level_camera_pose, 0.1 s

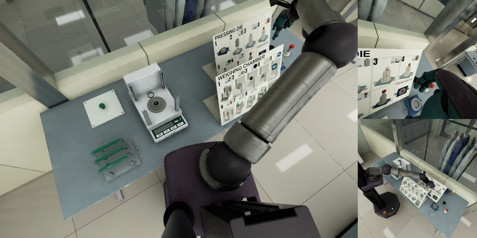R 475 544 728, 0 100 0, 36 0 93, 55, tips 15 12 125, 24 82 125, 6 82 126, -10 40 66, -21 39 60. Base. Camera 846, 0 91 42, 100 0 0
R619636432500600500536500593055t500500500i500500500m500500500r500500500l500500500 B500500500

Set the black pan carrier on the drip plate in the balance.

R618636432500600500536500593055r500500499 B500497502
